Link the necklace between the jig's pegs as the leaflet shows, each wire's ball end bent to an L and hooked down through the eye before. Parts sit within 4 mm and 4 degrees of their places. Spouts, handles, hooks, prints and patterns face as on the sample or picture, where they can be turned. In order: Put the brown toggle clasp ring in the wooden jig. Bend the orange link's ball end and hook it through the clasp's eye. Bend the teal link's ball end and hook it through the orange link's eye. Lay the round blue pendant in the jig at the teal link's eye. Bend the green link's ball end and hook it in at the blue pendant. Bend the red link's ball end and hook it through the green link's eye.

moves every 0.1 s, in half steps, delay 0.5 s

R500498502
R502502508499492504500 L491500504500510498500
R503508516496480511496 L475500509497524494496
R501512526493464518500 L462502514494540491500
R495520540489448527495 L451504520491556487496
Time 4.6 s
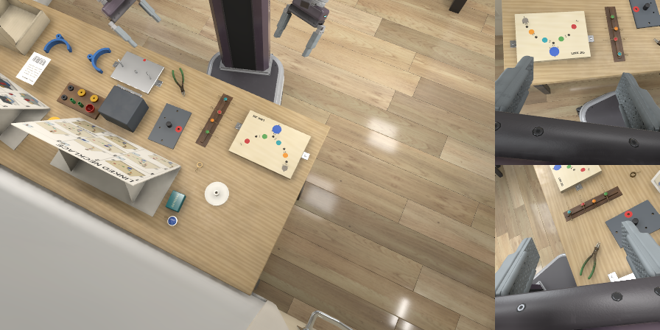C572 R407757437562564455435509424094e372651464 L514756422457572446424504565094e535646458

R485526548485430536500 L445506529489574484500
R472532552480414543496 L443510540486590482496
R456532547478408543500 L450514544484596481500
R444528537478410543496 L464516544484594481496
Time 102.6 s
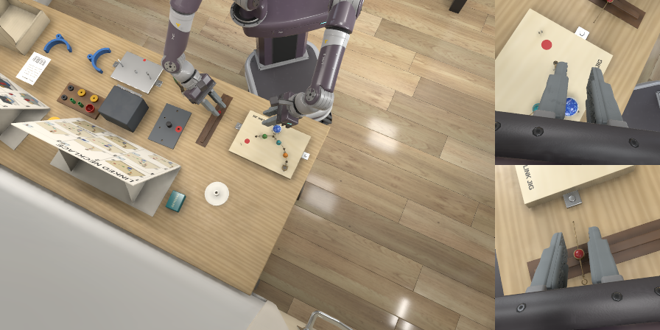C572 R456817401556572459442499419026e451720456 L495804387435576506510501599025e552739446

R501512504
R502504502
hold
R500498502
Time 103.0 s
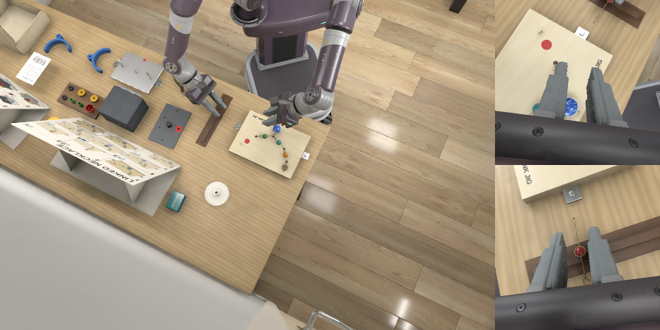C572 R456821402556572458441499419026e450722455 L495804387435576506510501599025e552739446

R500498502500500500473
hold
hold
hold
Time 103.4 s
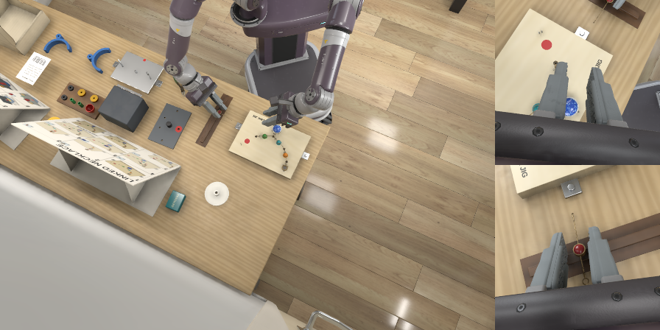C572 R456823402555573459441499419026e450723454 L495804387435576506510501599025e552739446

hold
hold
R500484502
R504468501
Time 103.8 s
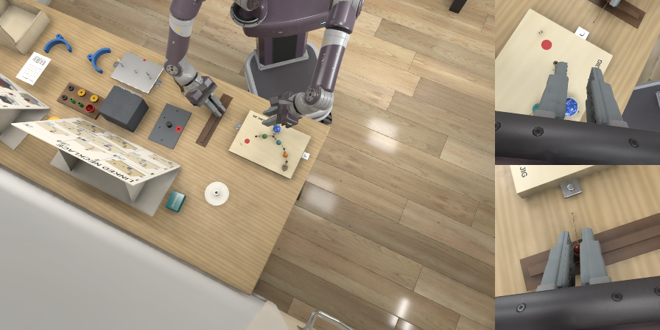C572 R456823402555573459441499419012e450723454 L495804387435576506510501599025e552739446

R525452491500490502500
R545440479501478506500
R562440472503470507500
R571442466505466507500
R572444463505464507500
R571446466503464506500
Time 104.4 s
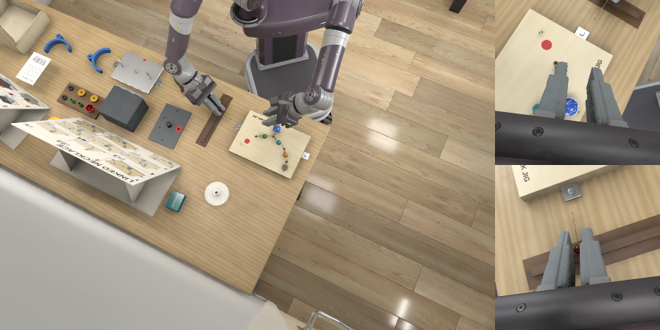C572 R457819402555573460442499418012e453719455 L495804387435576506510501599025e552739446

R556456475501472504500
R541468482501482504500
R523482491500490502500
R507492497
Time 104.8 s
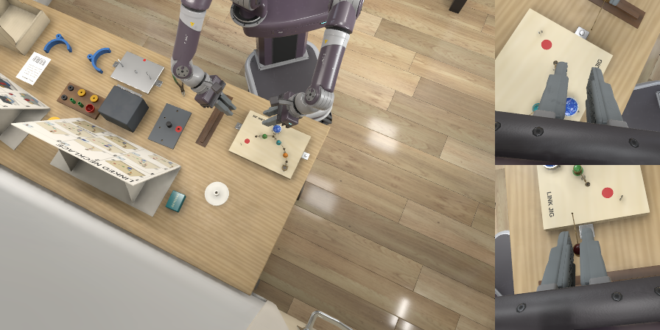C572 R470806394558578476463499407012e462713452 L495804387435576506510501599025e552739446

hold
hold
R503498504
hold
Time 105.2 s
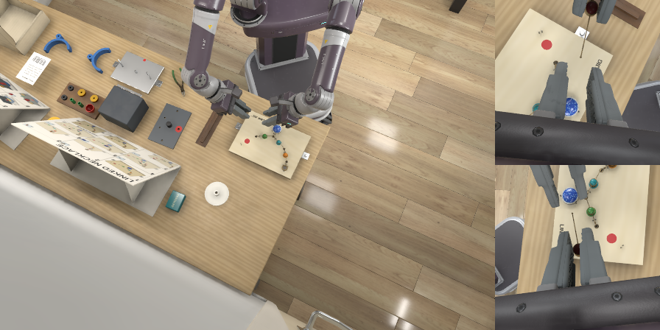C572 R481798388558581489481500402012e467712449 L495804387435576506510501599025e552739446

L500498502500500500496
L492498502500500498500
L484498503501502496493
L482498503501502494500
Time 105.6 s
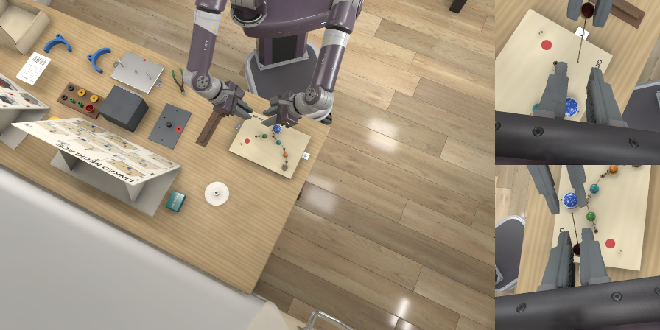C572 R481797388558580489482500402012e467712449 L495804387435576506510501599025e552739446

L484496501499502494500
L490498502
hold
L500496502500500500500
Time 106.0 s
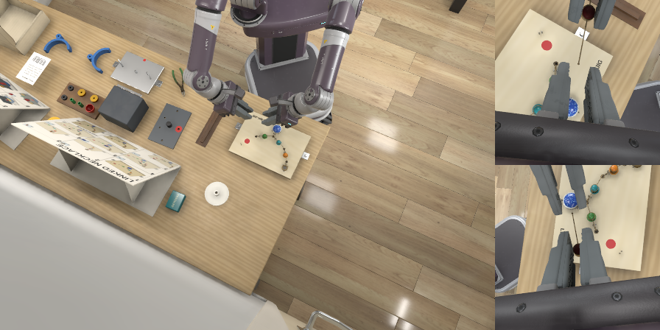C572 R481797388558581489482500402012e467712449 L494804386436577507511500599016e551740446

L500496502500500500484
hold
hold
hold
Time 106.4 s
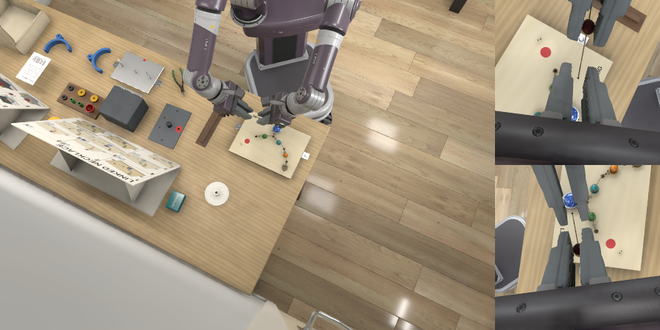C572 R481797388558580489482500402012e467712449 L491804386439579507512500599016e549741445

R500498502500500498500
R500500502500500490500 L501500504502500508500
R498502502498500480500 L498500502502500520500
R496506503497502472500 L498500502504500530500
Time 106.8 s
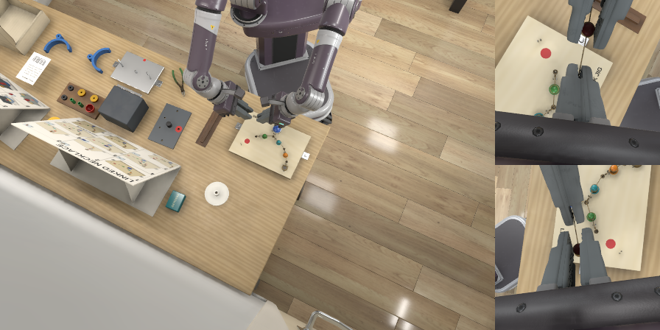C572 R481797388558581489482500402012e467712449 L491803386439579508512500599001e549741445

R496508503496502468500 L498500502505498534500
R498510502495500466500 L498500502503498536500
R499510504495500464500 L498498502503500536500
R501510504495502464500 L496498503503500536500
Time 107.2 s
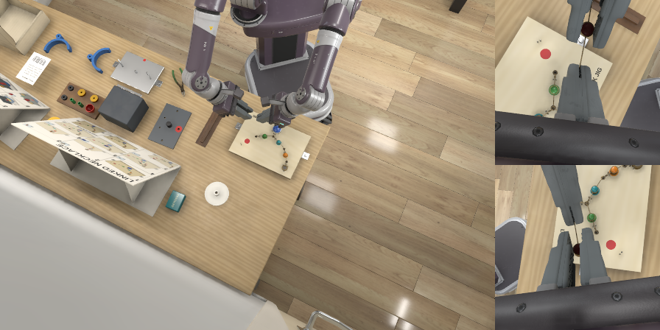C572 R481798388563577489482501402012e465714447 L490804387435576508512500599000e550742445

R502512502497500466500 L496498503503500538500
R503512504497500464500 L496498503505500538500
R505510503495502464500 L496498503505498536500
R505508503496500470500 L498498502502498532500
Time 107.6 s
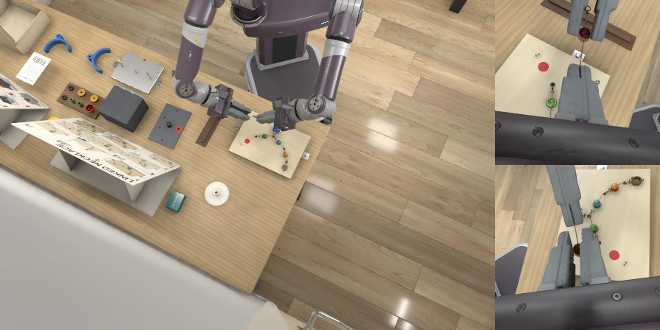C572 R480800388581557486482502402012e456722442 L490804387418556510512500599001e554748442

R505506503498500478500 L499498504503500526500
R503502504500500488500 L500498502501500514500
L501498504499500504517
hold
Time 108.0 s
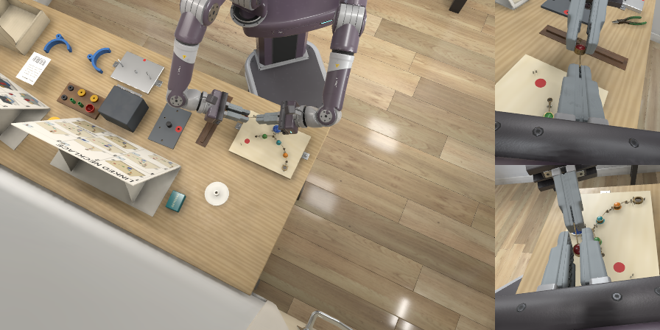C572 R480802388593532483481504402012e449733437 L489805387406531512512499599000e557757440

hold
L502498502
hold
hold
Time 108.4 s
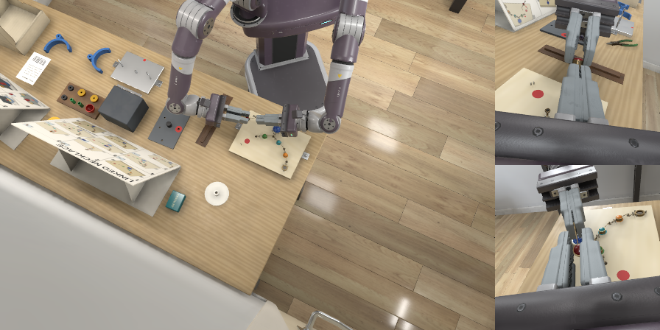C572 R481803388597518483482504402012e447739435 L488805387402516512512500599002e557762439

hold
L513498502
R502498502 L524496499501500496500
R504500497499494504500 L535500499500500488500
R503504493496486511500 L539506503496500480500
R502508489495480515500 L536516505497502476500
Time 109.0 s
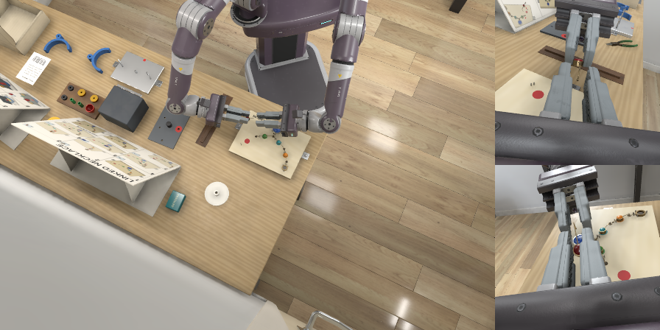C572 R481804388597518483482505402012e447739435 L488805387402516512512500599018e557762439

R504510487496476519500 L528520507497502474500
R503512485496476521500 L519516504496500478500
R501512485494476522500 L511510504497500486500
R502510487494474522500 L507504505500502492500
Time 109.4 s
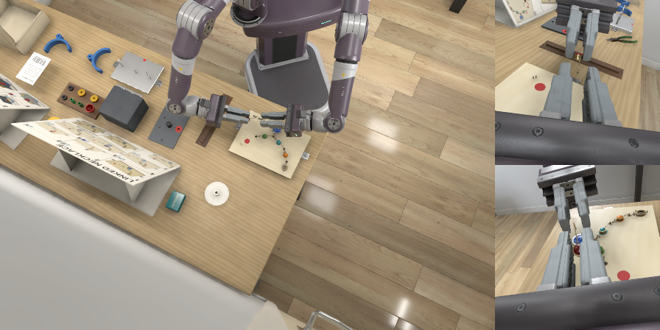C572 R481804388597521486485504401012e448739433 L494805386403523512512500599018e561758439

R501510485496474521500 L505500503
R501512485496474521500 L502500502500500498500
R501512485494474520500
R501510485494474520500
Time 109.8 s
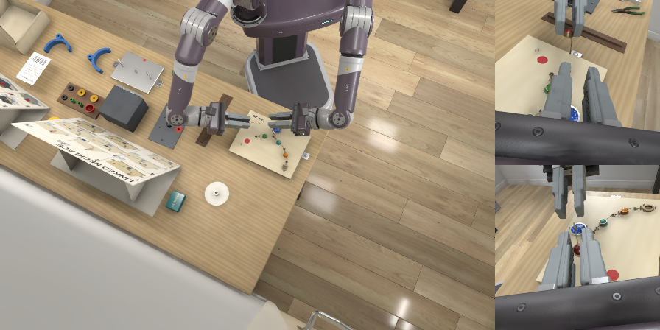C572 R481807384594535503504500400012e451742428 L499809387408538511512500599018e562754440

R499512486496476521500 L501496504
R500518490497480517500
R501522494496486511500
R502514498
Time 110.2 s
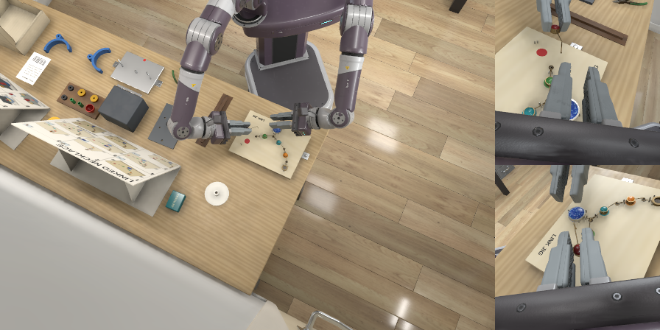C572 R481810380584550521524499403012e455746422 L500810387410541512512500599018e562753440

R502506500498498502500
hold
hold
hold
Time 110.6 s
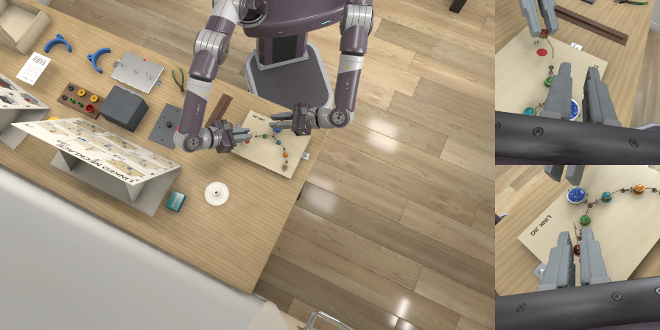C572 R480814377572561533541501409012e458751418 L500810387410541512512500599018e562753440

R499502504500500498500
R499508506
R501508504500500498500
R501506504
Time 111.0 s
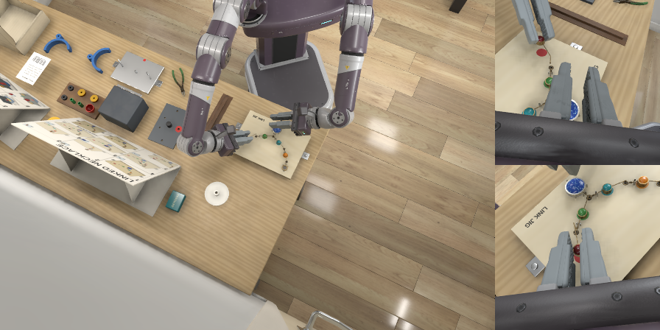C572 R480816377570563534543501410012e459752418 L500810387410541512513500599018e562753440

R501504504
R502504502
R502506502
R500506502
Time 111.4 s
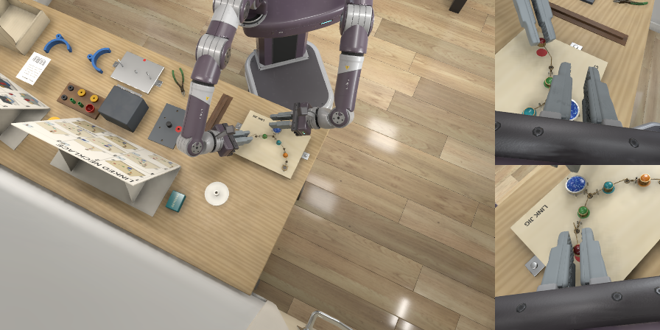C572 R480817377571562534543500410012e458753417 L500810387410541512513500599018e562753440

R500506502
R501508504
R503508504
R502506502
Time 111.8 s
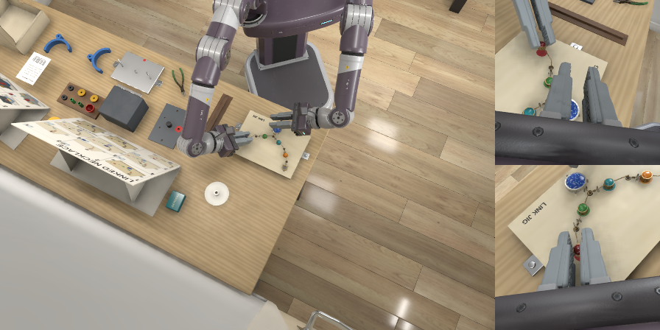C572 R480819377571561534543500410012e458754417 L500810387410541512513500599018e562753440

hold
hold
R500500502500500500510
R500500502500500500507
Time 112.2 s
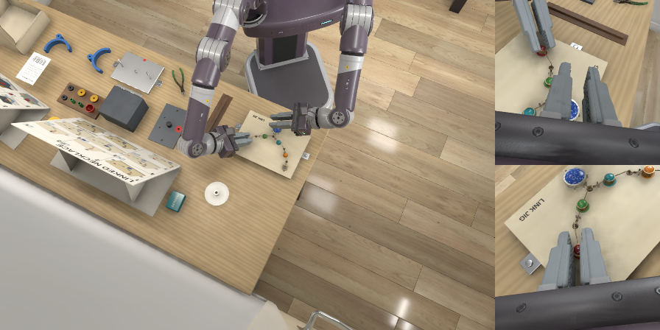C572 R480821377571561534543500410012e458756417 L500810387410541512513500599018e562753440

R501500504
hold
R502494502 L507490507500500500512
R502482502 L517478513
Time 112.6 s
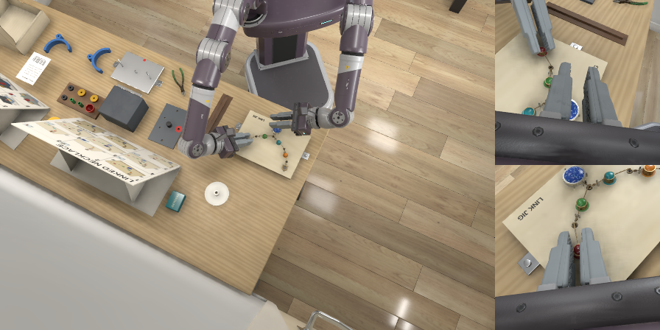C572 R480821377572561534543500410022e458756417 L500810387410541512513500599018e562753440

R497464505498500500508 L522468520500500500521
R489450508 L523464522
R478442510500500500518 L523464522498500500513
R466438513 L525466522
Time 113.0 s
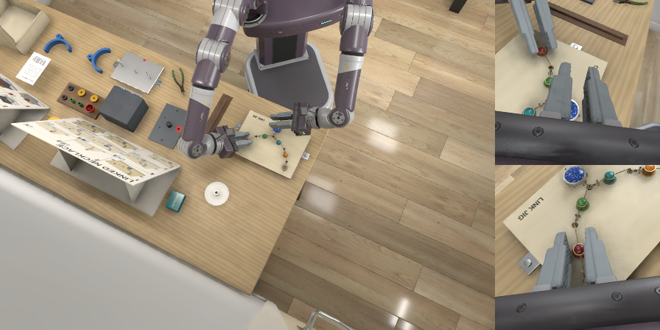C572 R480821377572561534543500410019e458756417 L500809387410541512513500599023e562752441

R460438514500500500517 L524466520500502500514
R460438514 L522466520
R466446515500500500508 L518474517
R474458511 L510486508
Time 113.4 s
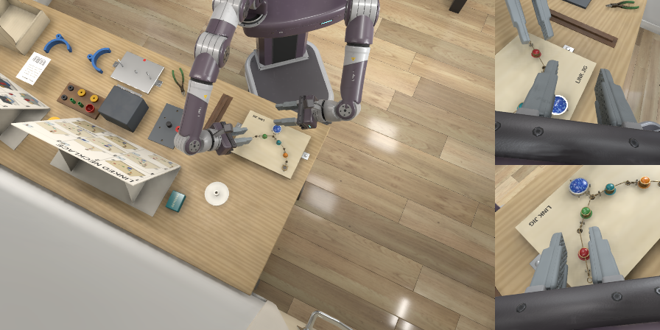C572 R477812378572561533542500409045e457750419 L505802391409541511512500599057e565744445

R485474507 L503496504
R495488505
hold
hold
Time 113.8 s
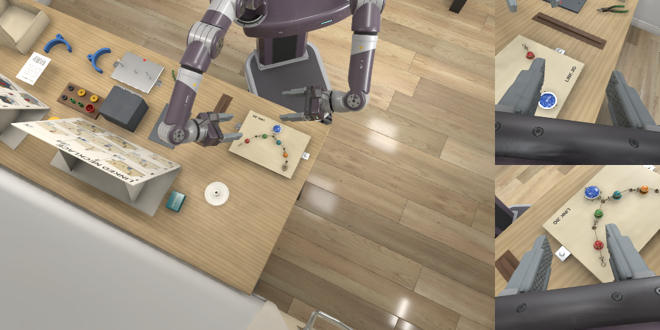C572 R468799381572562533542499409070e453743422 L510796395410541511512500599071e567738448

hold
hold
hold
hold
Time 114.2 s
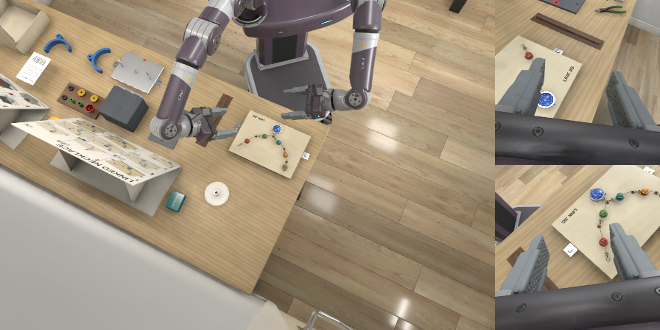C572 R466796381572561533542500409070e452742423 L510795395410541512513500599071e567737448

hold
hold
hold
hold
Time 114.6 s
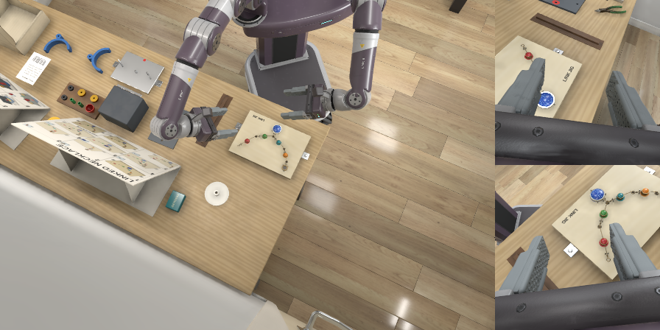C572 R466796382572561533542500409070e452742423 L510795395410541512513500599071e567737448

hold
hold
hold
hold
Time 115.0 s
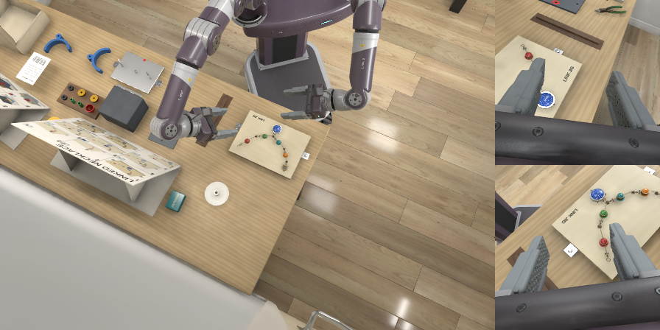C572 R466796382572561533542500409070e452742423 L510795395410541512513500599071e567737448

done
